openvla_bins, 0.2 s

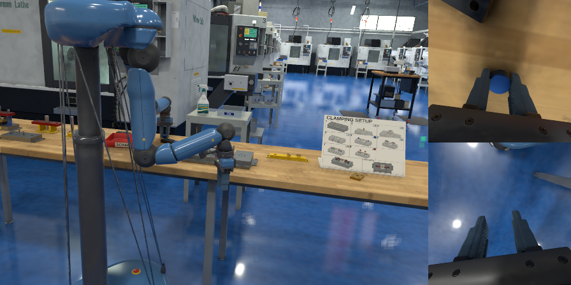R 34 174 1408, -5 96 27, -31 -27 91, 38. L -326 -45 2290, -5 96 26, -97 -11 20, 31. Base. Camera 600, 5 -96 -27

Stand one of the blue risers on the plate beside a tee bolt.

128 128 128 128 128 128 104 134 117 120 128 128 128 56 128 128 128
